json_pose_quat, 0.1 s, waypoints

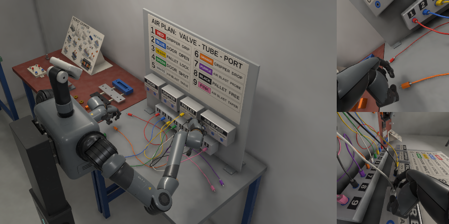R 668 -148 213, 84 7 -54, 5 98 19, 2, tips 19 32 107, 25 57 108, 6 45 63, -14 43 56. L 422 347 52, 1 3 -100, -94 -34 -2, 8, tips 17 -29 108, 25 -64 109, 6 -44 75, -13 -40 66. Base. Camera -333 -1165 1485, 47 61 -63, 79 -61 0
{"right": {"position": [0.668, -0.148, 0.213], "rotation": [0.475, 0.066, 0.875, 0.073], "gripper": 0.002, "thumb": [0.019, 0.032, 0.107], "index": [0.025, 0.057, 0.108], "middle": [0.006, 0.045, 0.063], "ring": [-0.014, 0.043, 0.056]}, "left": {"position": [0.422, 0.347, 0.052], "rotation": [0.014, -0.820, 0.573, 0.006], "gripper": 0.008, "thumb": [0.017, -0.029, 0.108], "index": [0.025, -0.064, 0.109], "middle": [0.006, -0.044, 0.075], "ring": [-0.013, -0.040, 0.066]}, "base": [0.000, 0.000, 0.000]}

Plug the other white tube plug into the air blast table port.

{"right": {"position": [0.675, -0.150, 0.214], "rotation": [0.473, 0.070, 0.876, 0.071], "gripper": 0.001, "thumb": [0.021, 0.049, 0.099], "index": [0.024, 0.041, 0.097], "middle": [0.006, 0.045, 0.064], "ring": [-0.013, 0.043, 0.057]}, "left": {"position": [0.424, 0.348, 0.051], "rotation": [0.015, -0.819, 0.573, 0.009], "gripper": 0.007, "thumb": [0.017, -0.030, 0.107], "index": [0.025, -0.062, 0.108]}}
